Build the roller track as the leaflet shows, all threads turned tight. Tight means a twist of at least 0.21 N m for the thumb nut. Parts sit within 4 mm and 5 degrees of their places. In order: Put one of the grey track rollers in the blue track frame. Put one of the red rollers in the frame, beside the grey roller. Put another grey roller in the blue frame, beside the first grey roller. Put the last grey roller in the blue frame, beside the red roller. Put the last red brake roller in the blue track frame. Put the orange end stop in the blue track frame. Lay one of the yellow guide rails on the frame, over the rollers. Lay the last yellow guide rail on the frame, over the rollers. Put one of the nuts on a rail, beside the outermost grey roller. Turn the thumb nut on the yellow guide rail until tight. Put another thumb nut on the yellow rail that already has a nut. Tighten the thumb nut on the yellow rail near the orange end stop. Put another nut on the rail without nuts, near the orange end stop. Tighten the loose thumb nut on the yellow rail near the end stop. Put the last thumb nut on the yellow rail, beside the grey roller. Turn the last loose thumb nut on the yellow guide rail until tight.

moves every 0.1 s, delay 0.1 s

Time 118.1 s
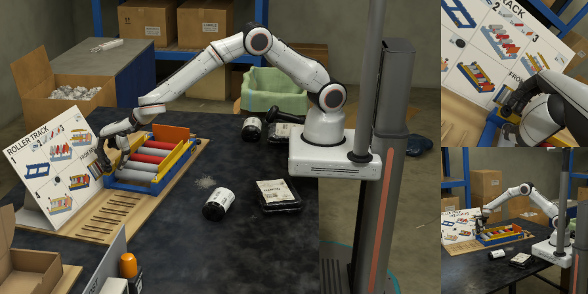C525 R403724684489599504408488536037t521538676i535597678m509595678r486557594l469555584e531613696

R482500496m500501500
R482498482
R487499474
R496498471
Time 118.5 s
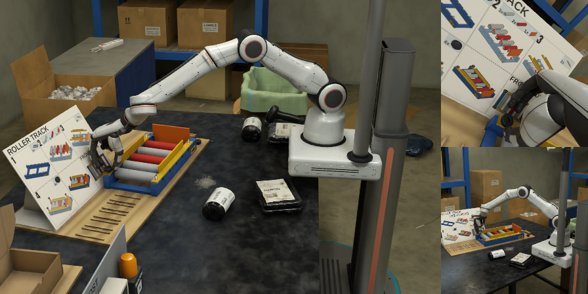C525 R397725681490599504408490537041t517533677i533595678m509595677r486557594l469555584e527619696

R506499477t505506500
R516498491t502502500
R521497506t500501500
R519498520t499500500
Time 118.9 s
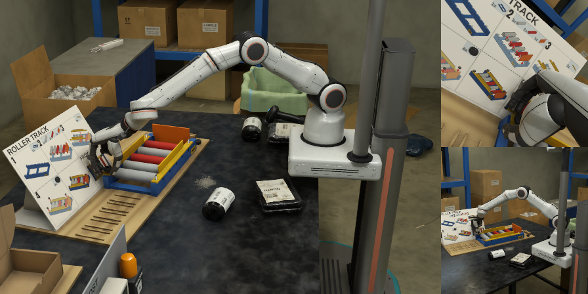C525 R400724673489599505408488536036t522538677i533595678m509597678r486557594l469555584e527620692

R516501530m499495499
R508502531m499491498
R498502526
R488503512m500499500
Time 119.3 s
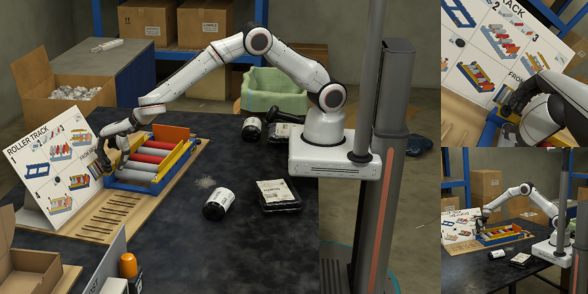C525 R403724684489599504408488536036t521538677i534597678m509595678r486557594l469555584e531613696

R481500497i500499500m500501500
R482498482
R487498474
R496498471t505503500
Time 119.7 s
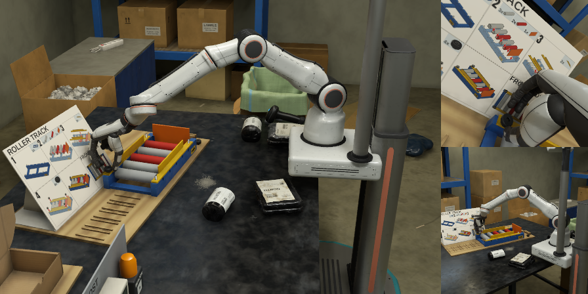C525 R397725681490599504408490537040t516533677i533595678m509595678r486557594l469555584e527619696

R505499476t505506499
R516498491
R521498505t500501500
R520498520t499499500
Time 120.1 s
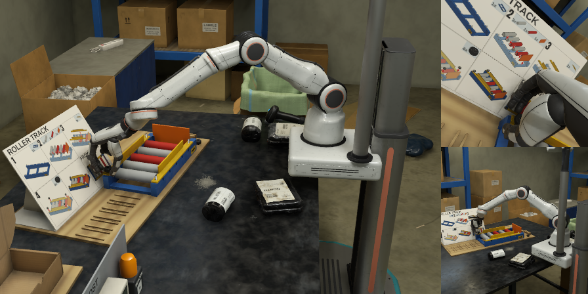C525 R400724673489599505408488537035t522539676i533595678m509597678r486557594l469555584e527620692

R516500530
R508502532m499491498
R498503526i499498500
R488503512i499497500m500499500
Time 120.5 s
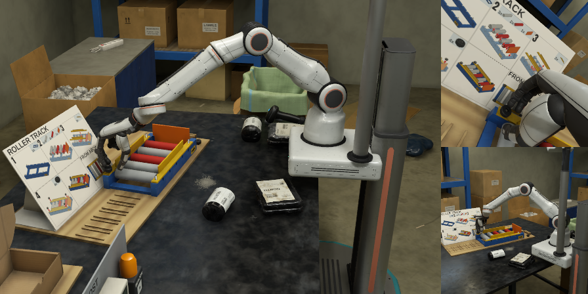C525 R403724684489599504408488536036t521538676i534596678m509595678r486557594l469555584e531613696

R481500496i500499500m500501500
R482498482
R488498474
R496498472t505504500i500501500
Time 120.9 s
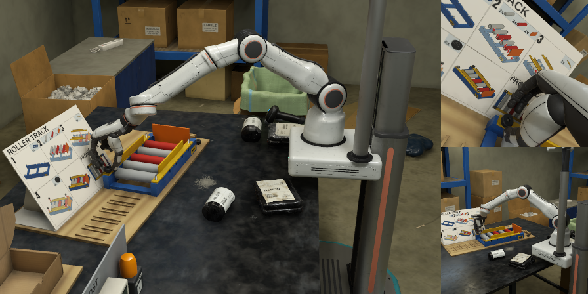C525 R397725681490599504408490537040t517533677i534594678m509595678r486557594l469555584e527619696

R504498477t505506500
R506498487t501502500
hold
Rt499499500
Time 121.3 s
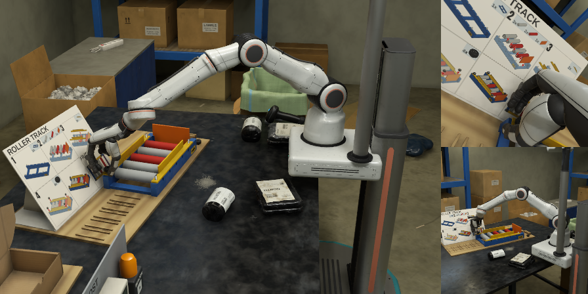C525 R397725672490599505408489537035t522539677i534595678m509595678r486557594l469555584e526621691

hold
R503499501
R511498505
R519498510
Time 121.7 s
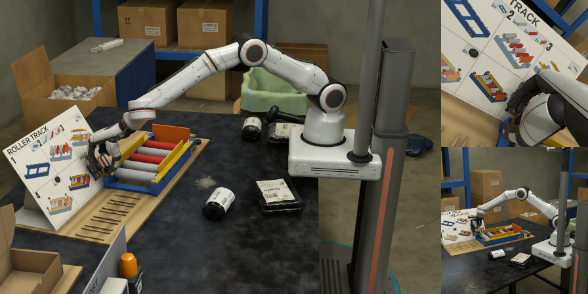C525 R398725673490599504408489537036t521538677i534595678m509595678r486557594l469555584e526621692

R520498520
R517501529
R507503531m499493499
R497503525
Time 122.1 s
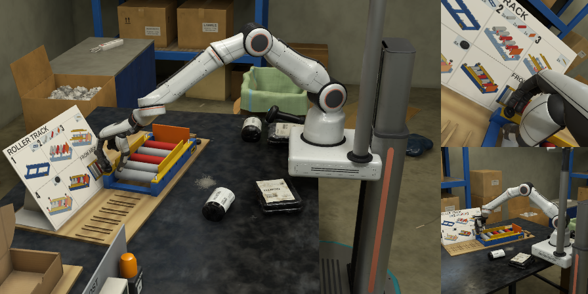C525 R404723681488599504408487536038t521538677i534598678m509596678r486557594l469555584e531613695

R487503513i499497500m500499500
R481499496i500499500m500501500
R482498482
R488499473
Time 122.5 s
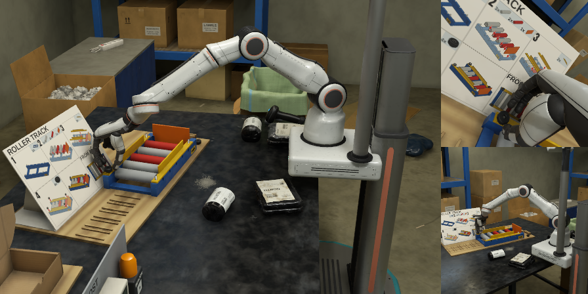C525 R398725684490599504408489537037t520537677i533595678m509595678r486557594l469555584e528617697

R496498471
R505499477t505506500
R516498492t501502500
R522498506
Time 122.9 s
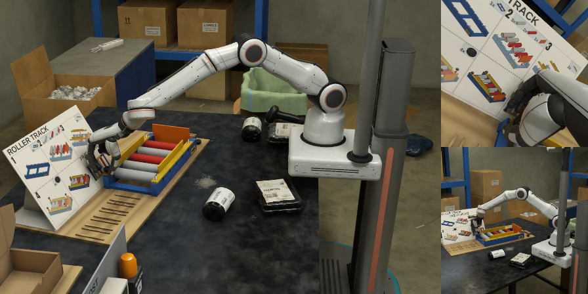C525 R397725673490599505408489537036t522538677i534595678m509595678r486557594l469555584e526621692

R520498520
R516501529m500496499
R507503531m499493498
R497503525
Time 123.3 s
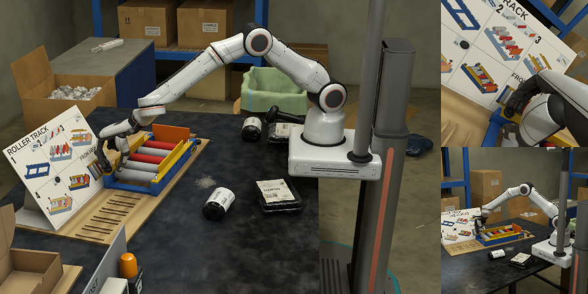C525 R404723681488599504408487536037t522538677i534597678m509596678r486557594l469555584e531613695

R487503512m500499500
R481499496m500501501
R482498482
R488499474
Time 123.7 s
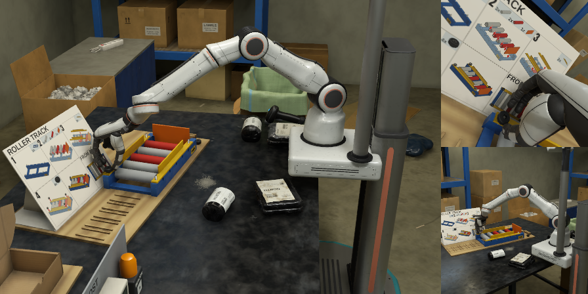C525 R398725684490599504408489537037t519537677i534595678m509595678r486557594l469555584e528617697

R496498472
R505499477t504506499
R516498491t501502500
R521498505
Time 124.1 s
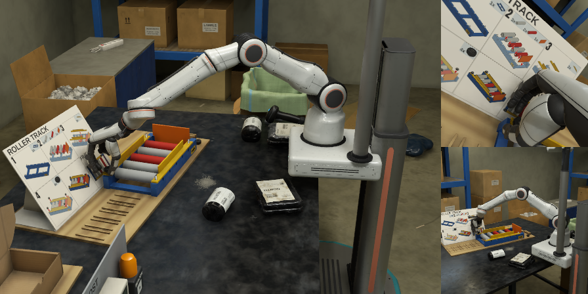C525 R398725673490599504408489537035t522538677i534595678m509595678r486557594l469555584e526621692

R520498520t500499500
R516501530
R508502532m500493498
R497502525
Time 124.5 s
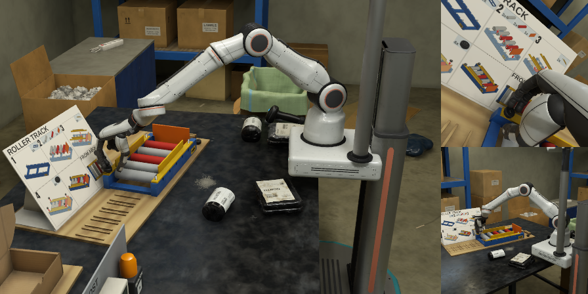C525 R404723681488599504408487536037t522538677i534597678m509596679r486557594l469555584e531614695

R487503512
R481500497m500501500
R482498483
R488498474
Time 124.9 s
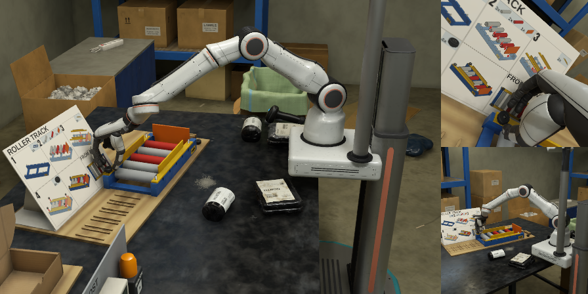C525 R398725684490599504408489537037t520536677i534595678m509595678r486557594l469555584e528617697

R496498471t504504500
R505499476t504506500
R516498491t501502500
R522497506
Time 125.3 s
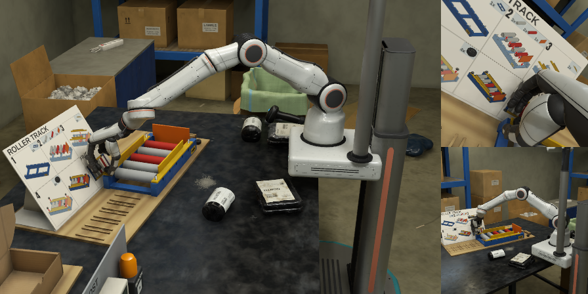C525 R397725673490599505408489537036t522538677i534595678m509596678r486557594l469555584e526621692

R520498521
R515501529t499499500m499496499
R507504531m499494499
R497502525
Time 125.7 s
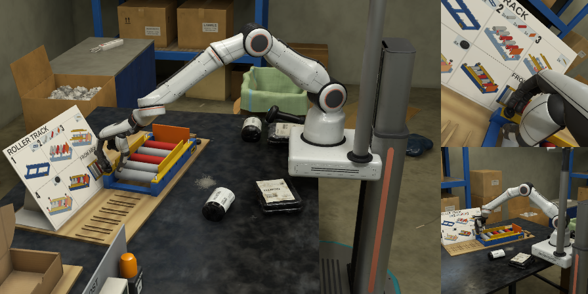C525 R404723681488599504408487536036t522538677i534596678m509596678r486557594l469555584e531614695

R487503513m500500499
R481499496m500501500
R482498482
R488499473
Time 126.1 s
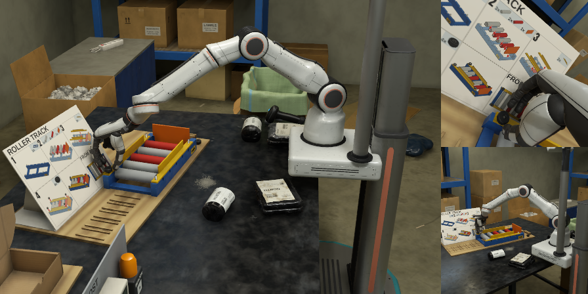C525 R398725684490599504408489537037t519536677i534595678m509595677r486557594l469555584e528617697

R497498472t505504500
R504498476t506506499
R506498487t502502499
hold
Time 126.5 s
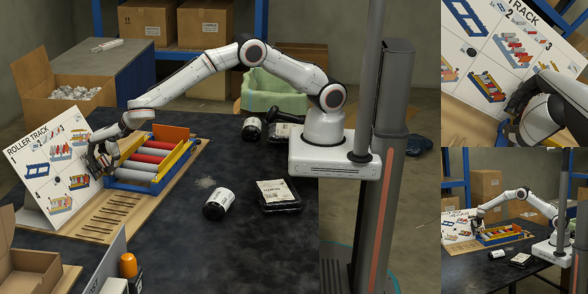C525 R397725673490599505408489537035t522538677i534595678m509595678r486557594l469555584e526621692

Rt499499500
hold
R502498502
R511498505
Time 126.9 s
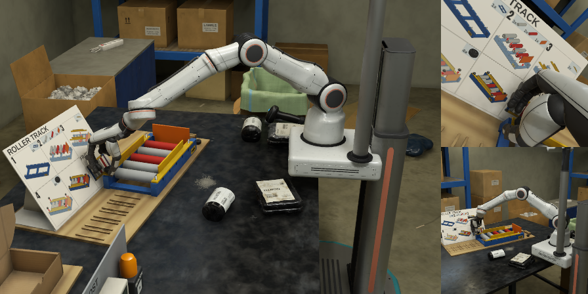C525 R397725673490599504408489537036t521538676i534595678m509595678r486557594l469555584e526621691

R519499510
R520499520
R516500529
R507504531m499495499
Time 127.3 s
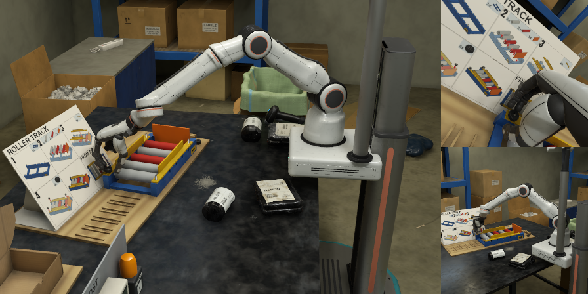C525 R403723678488599505408488536038t521538676i534595678m509600679r486557594l469555584e530615694

R497503523499500499500
R489506503500495498500
R487505483500489498500
R492502483500486498500
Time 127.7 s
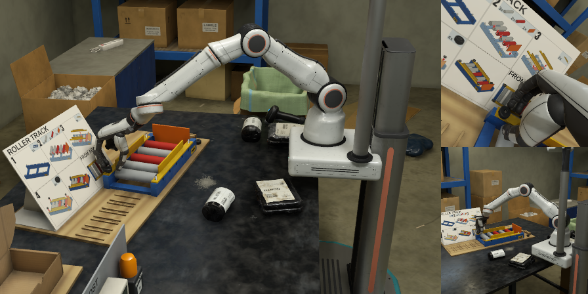C525 R401726683490599503405490531036t521538676i534595678m509595678r486557594l469555584e529615698

R498500495500485498500
R499497501499484498500
R500497501499484498500
R500497501499485498500
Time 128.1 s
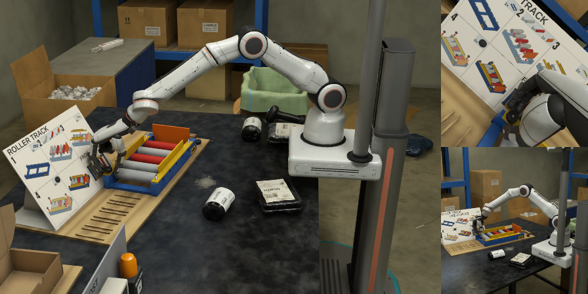C525 R399726680494600502401494509036t521537676i534595678m509595678r486557594l469555584e527617699

R500498502499485498500
R500498502499485498500
R500498501499485498500
R501498500498484497500
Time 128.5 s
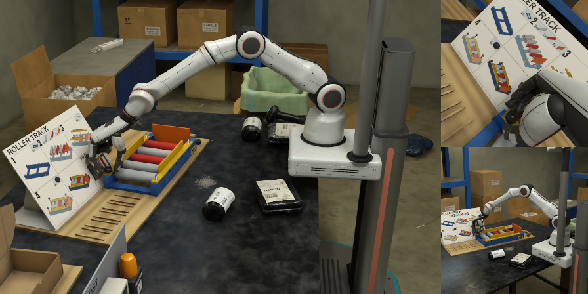C525 R399726680497600501401497486036t521537676i534595678m509595678r486557594l469555584e526618703

R500498501498485497500
R500498501499490499500
R501499500499496500500
hold
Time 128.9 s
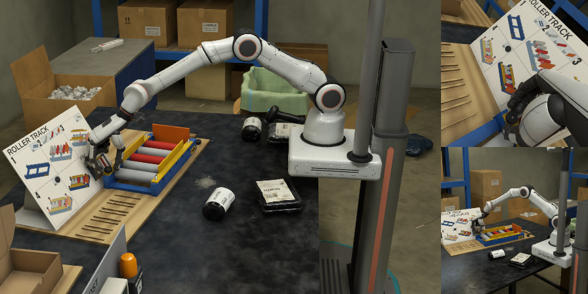C525 R399726680500600501405500469036t521537676i534595678m509595678r486557594l469555584e524621706

hold
R501498503t500501500i500497500m500498500
R502497503t500504500i500495500m500495500
R502497503i500494500
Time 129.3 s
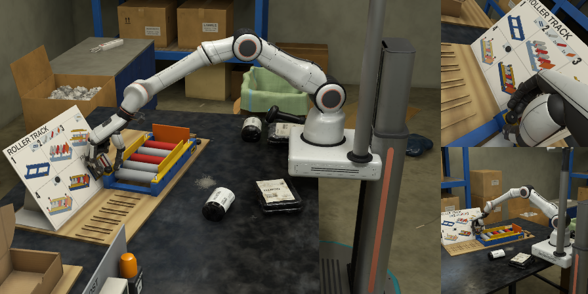C525 R399726680500600500405500468034t521538676i534593678m509594678r486557594l469555584e524621706

Rt500504500i500494500m500495500
Rt500504500i500494500m500495500
R501499500500501500500i500499500m500495500
R501499500500508500500t500499500m500499500
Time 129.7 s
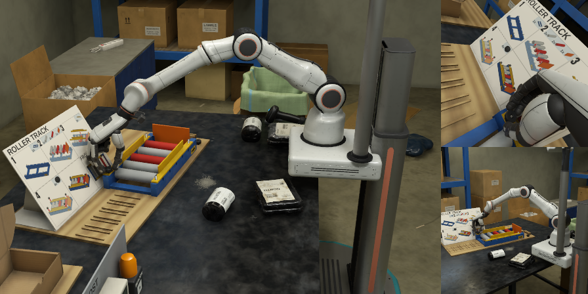C525 R399726681500600500405500469023t521543677i534587679m509587678r486557594l469555584e524620707

R502500501500516500500t501509498i499493498m500496498r500500498l501501499
R502500501500519500500t502520494i498488496m500491496r500500496l501501496
R502499500501519500500t503528491i497484495m499486494r500500496
R502499500501519500500t504527491r500500496l501501496
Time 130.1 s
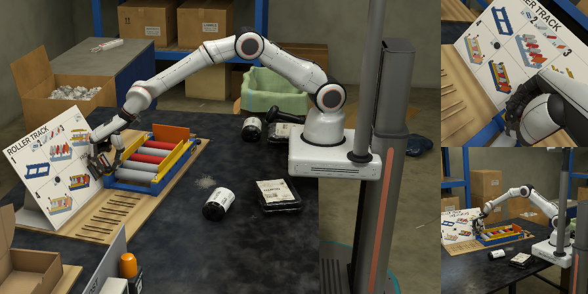C525 R399726680500600499400500491020t520545676i534586678m509587678r486557591l470556582e525619704

R501499501501519500500t505527491i497484495m499485494r500500496l501501497
R501499501501520500500r500500496l501501497
R501499502501521500500m500486494r500501496l500501497
R502499501501520500500r499501496l500501497
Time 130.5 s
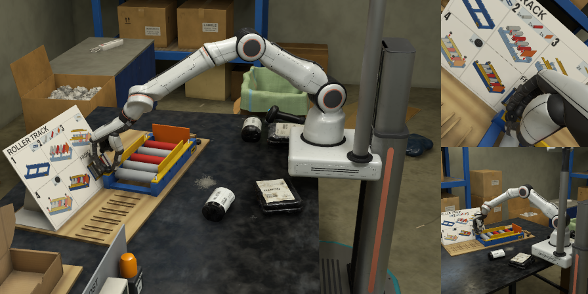C525 R399726680499600499402500520019t519545676i534585678m508586678r486557586l470557578e526619700

R502499502501519499500
R502499501501519499500t507528491i497486495r499501496l500501497
R502499502501520499500
R502499502501521500500
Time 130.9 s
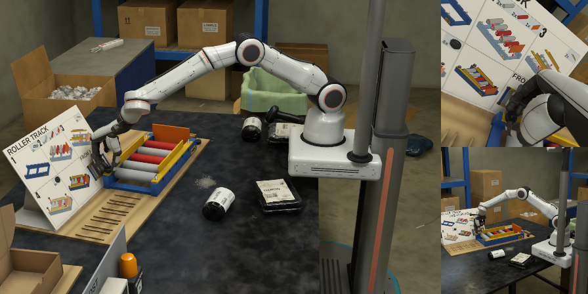C525 R399726680500600499412500547019t518545676i534585678m509587678r486558582l469559574e525622696

R502499501501520500500t509528490m499485493r500502498l500500499
R502499502501520499500
R502499502501520499500
R502499502501520499500
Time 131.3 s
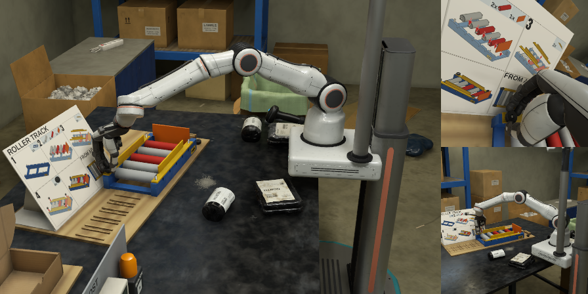C525 R399726680499600499429500570019t517545676i534584678m509587678r486560579l469559572e522629691

R502499502500520499500t512528491i497486495r500501500
R502499502500514499500
R502499502501506499500t515528491m499484493
hold
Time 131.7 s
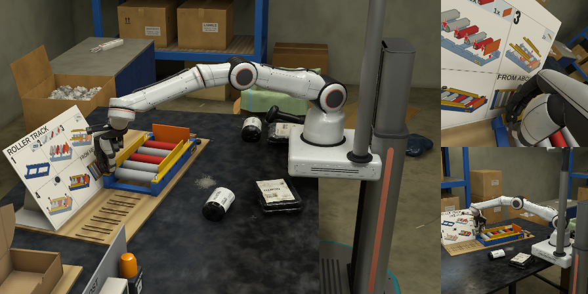C525 R399726680499600499446500584018t515546676i535583678m509587678r486561580l469559572e518640688

R502498501499499500500t517528490
hold
hold
Rt518528490
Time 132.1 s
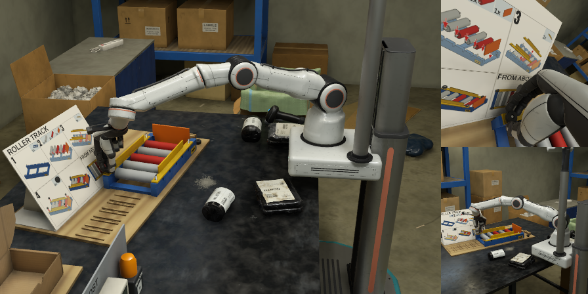C525 R399726680500600499445501583018t516546676i535583678m509587678r486561580l469559572e518640688

hold
Rt511517495i497492497m499490496
Rt501503499i500499499m500498499
Rt500499500i500501500m500501500
Rt500499500i500502500m500501500
Rt501499500i500502500m500501500
Rt501498500i500502500m500502500
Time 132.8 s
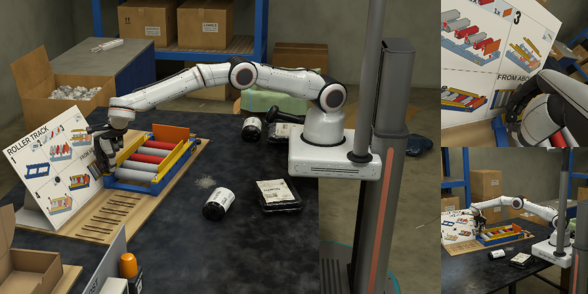C525 R399725680500600499445501584023t514543676i535586678m509589678r486561580l469559572e518640688

Rt503493500i500509500m500507499r500499502l501498503
Rt504493501i500511500r500495505l500499505
Rt504496501i499508500m500504500r500497508l501496506
Rt503500500i498502500r500499505l501498507
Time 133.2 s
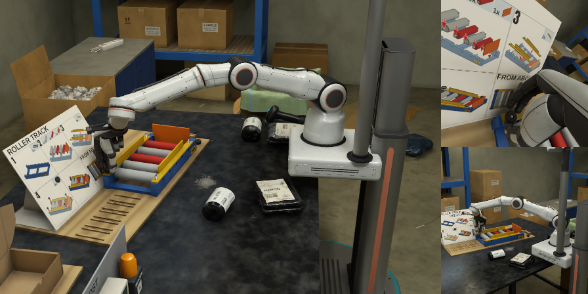C525 R399726680500600499446501584036t517537676i535594678m509595678r486559582l469557575e518640688

Rt502501500r500500503l501499506
Rr500500503
Rl501500503
Rt501500500r500500503
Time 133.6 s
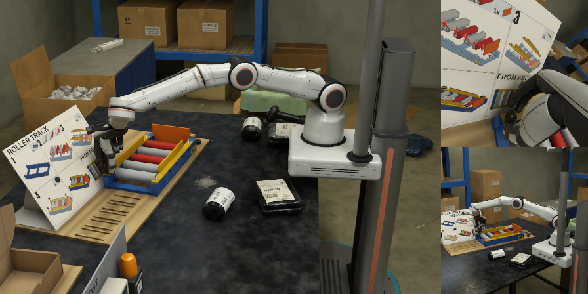C525 R399726680500600499446501584038t520537676i533596678m509596678r486557589l469555583e518640688

Rr500500503
Rr500500503
R501496501
R501491501
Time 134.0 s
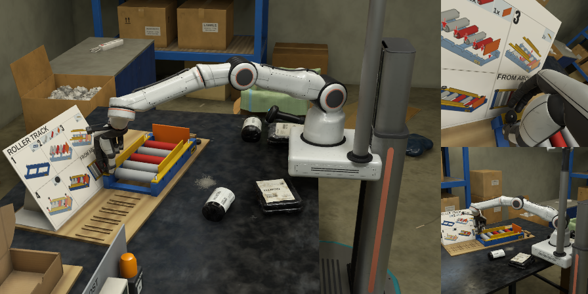C525 R399726680500600499446501584038t521537676i533596678m509596678r486557593l470555585e518640688

R502483503
R505474509
R510471519500499499500
R517475532500496498500
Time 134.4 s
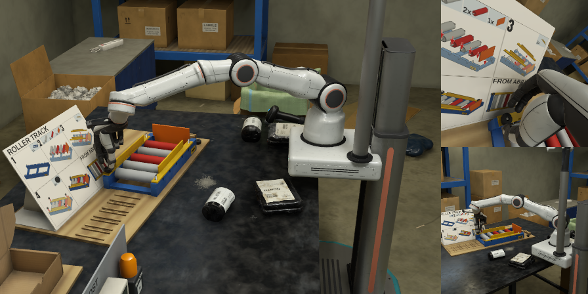C525 R400719682499600499446501584038t521537676i533596678m509596678r486557593l470555585e520636689

R522483542500493498500
R525490547500491498500
R527494549500489498500
R527497550499488498500
